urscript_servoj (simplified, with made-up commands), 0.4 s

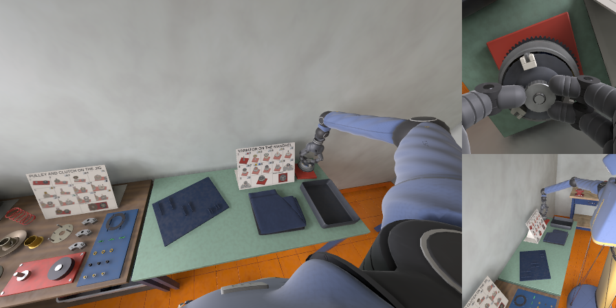R joints 74 64 -99 60 -66 5 35, 726 -809 901, 0 -1 -100, 60 80 -1, 22, tips 0 -25 159, 15 19 159, -15 20 160. Torso joints 914. Base. Camera 135 -36 1734, 69 -21 -69, -29 -96 -1
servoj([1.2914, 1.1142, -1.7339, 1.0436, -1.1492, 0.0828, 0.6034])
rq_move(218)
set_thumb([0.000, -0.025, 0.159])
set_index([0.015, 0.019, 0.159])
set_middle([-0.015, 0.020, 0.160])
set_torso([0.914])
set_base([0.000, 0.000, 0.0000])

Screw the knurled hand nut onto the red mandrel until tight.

servoj([1.2981, 1.1160, -1.7317, 1.0491, -1.1588, 0.0801, 0.6064])
rq_move(215)
set_thumb([0.000, -0.026, 0.159])
set_index([0.015, 0.020, 0.159])
set_middle([-0.015, 0.021, 0.160])
set_base([0.000, 0.000, 0.0003])
